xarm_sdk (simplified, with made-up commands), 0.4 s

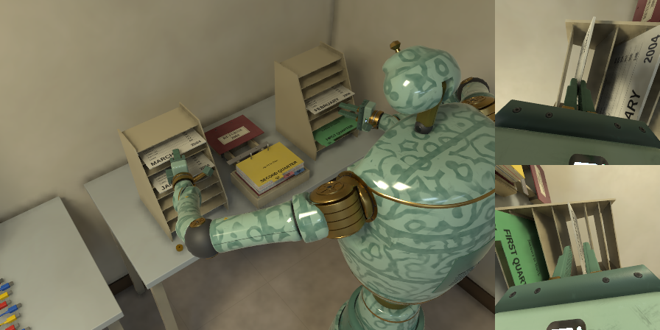R 581 -325 994, 93 36 -1, 1 0 100, 22. L 669 333 1075, 94 -34 1, 1 -2 -100, 4. Base. Camera -390 722 2041, 62 -38 -69, -57 -82 -6
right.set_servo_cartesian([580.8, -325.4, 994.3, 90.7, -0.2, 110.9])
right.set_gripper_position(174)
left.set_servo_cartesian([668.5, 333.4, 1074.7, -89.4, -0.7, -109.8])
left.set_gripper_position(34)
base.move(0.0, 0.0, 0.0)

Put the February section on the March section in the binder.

left.set_servo_cartesian([664.8, 333.4, 1076.4, -89.4, -0.7, -109.8])
left.set_gripper_position(0)
base.move(0.0, -0.1, 0.0)
